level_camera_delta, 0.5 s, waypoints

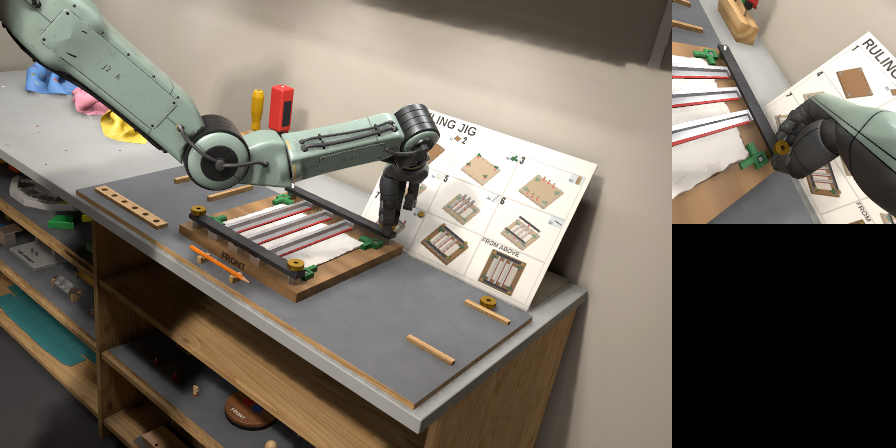R 173 566 1255, 0 100 -2, 14 2 99, 25, tips 20 34 149, 31 78 150, 8 79 150, -13 49 80. Base. Camera 1406, 5 42 91, 99 -12 0

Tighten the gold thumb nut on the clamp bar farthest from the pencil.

R500500500500551500482t501512497i499493498m500495498r500500496 B500500500
